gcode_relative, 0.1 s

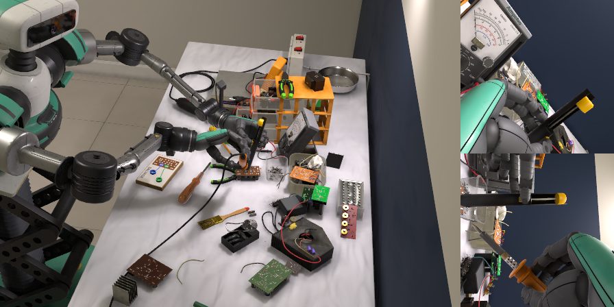R 652 33 140, 80 -35 -48, 54 77 34, 13, tips 19 36 123, 20 65 126, 4 62 126, -12 59 121, -27 58 110. L 677 166 121, 33 -94 5, -93 -32 18, 17, tips 16 -30 124, 24 -63 125, 6 -61 124, -10 -41 59, -22 -41 53. Base. Camera 787 -1329 1181, -10 80 -59, 99 15 4

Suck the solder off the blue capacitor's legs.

T1 G91 G1 X-4.2 Y-1.1 Z4.5 A2.9 B0.5 C2.4 S0.0
T2 G91 G1 X0.0 Y0.0 Z0.0 A0.0 B0.0 C0.0 S2.0
